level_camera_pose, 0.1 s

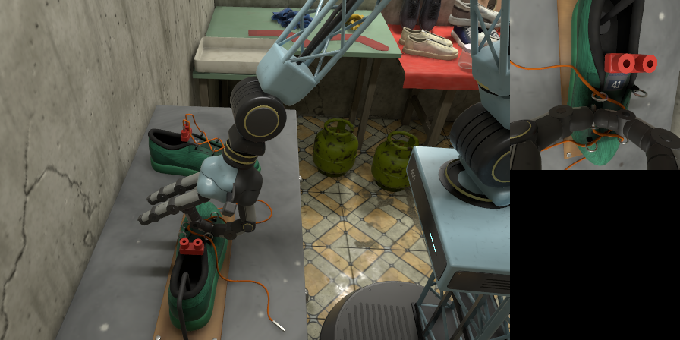R -81 611 524, -32 94 -11, -95 -31 8, 0, tips 0 -14 158, 30 125 157, 0 8 160, -30 125 157. Camera 701, 1 65 76, 100 -1 0
R480653381468594489405469508000t500500500i500500500m500500500r500500500

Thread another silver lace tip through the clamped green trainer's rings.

Rt500502499i500499501m500497499r500499500
